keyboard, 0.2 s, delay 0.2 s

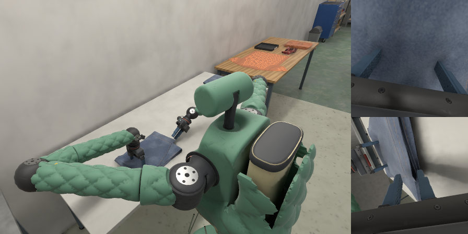R -47 905 1108, -63 51 -59, 38 86 35, 29. L -275 926 905, 0 100 0, 75 0 -67, 103. Base. Camera 955, -3 56 83, 100 5 0

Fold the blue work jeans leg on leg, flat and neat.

R> r13 w1 i3 l3 x3
